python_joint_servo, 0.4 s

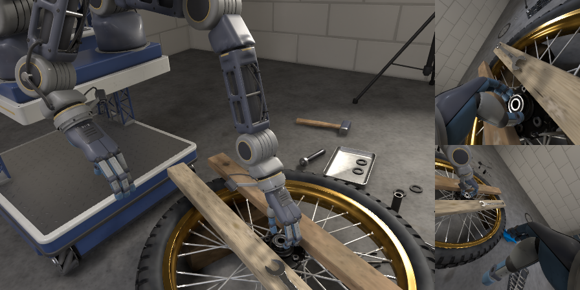R joints -16 53 -33 142 -28 -55 30, 572 -192 429, 0 0 -100, 100 0 0, 81, tips 13 -10 103, 18 89 104, 3 90 105, -11 90 102. L joints 2 89 9 72 -15 -16 -7, 799 51 211, 0 0 -100, -95 31 0, 36, tips 13 -14 105, 20 -63 105, 5 -62 105, -8 -36 48. Torso joints 176. Camera 1056 -426 775, -58 64 -50, 77 64 -7
right.servo_j([-0.283, 0.929, -0.570, 2.486, -0.496, -0.961, 0.519])
right.gripper.move(0.081)
right.move_thumb(0.013, -0.010, 0.103)
right.move_index(0.018, 0.089, 0.104)
right.move_middle(0.003, 0.090, 0.105)
right.move_ring(-0.011, 0.090, 0.102)
left.servo_j([0.031, 1.553, 0.165, 1.254, -0.268, -0.279, -0.114])
left.gripper.move(0.036)
left.move_thumb(0.013, -0.014, 0.105)
left.move_index(0.020, -0.063, 0.105)
left.move_middle(0.005, -0.062, 0.105)
left.move_ring(-0.008, -0.036, 0.048)
torso.move(0.176)

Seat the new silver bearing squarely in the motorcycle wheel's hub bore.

left.servo_j([0.032, 1.551, 0.165, 1.257, -0.268, -0.280, -0.114])
left.gripper.move(0.026)
left.move_thumb(0.013, -0.020, 0.105)
left.move_index(0.020, -0.059, 0.105)
left.move_middle(0.005, -0.057, 0.105)
left.move_ring(-0.008, -0.034, 0.056)
